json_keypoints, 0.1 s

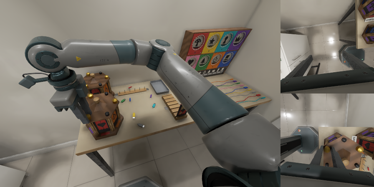R 431 127 175, 0 0 -100, 99 -14 0, 34. L 458 536 295, 0 0 -100, 0 -100 0, 128. Base. Head -16 42. Camera 135 -20 527, 71 -21 -67, -27 -96 0
{"right": {"points": [430.7, 127.5, 295.0, 404.3, 130.9, 175.0, 457.6, 123.1, 175.1]}, "left": {"points": [458.0, 536.6, 415.4, 457.8, 462.4, 295.5, 457.7, 610.4, 295.3]}, "base": [0.0, 0.0, 0.000], "head": [-0.279, 0.733]}

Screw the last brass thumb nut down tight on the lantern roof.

{"right": {"points": [430.6, 127.0, 294.0, 420.6, 127.8, 174.1, 440.4, 125.1, 174.0]}, "left": {"points": [457.9, 536.5, 415.3, 457.8, 462.4, 295.4, 457.7, 610.4, 295.3]}, "base": [0.0, -0.1, 0.000]}
